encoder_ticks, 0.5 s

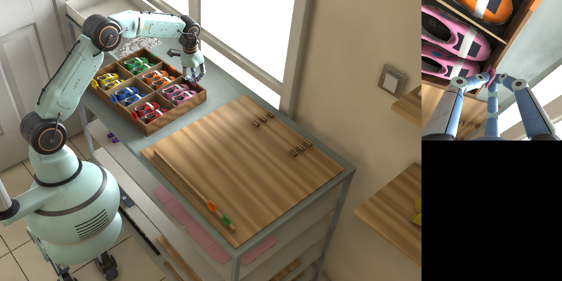R joints 90 44 70 13 60 -9, -7 -649 896, 0 -12 -99, 8 -99 12, 3, tips 0 -13 146, 6 6 147, -5 5 147. Torso joints 165. Base. Camera -1265 309 2144, 54 -45 -71, -63 -77 1
3069,2548,2843,2196,2727,1942,3,0,-13,146,6,6,147,-5,5,147,165,0,0,2048

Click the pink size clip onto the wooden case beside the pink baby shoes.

3069,2543,2843,2195,2733,1942,5,0,-15,146,11,6,146,-10,6,147,165,0,0,2048
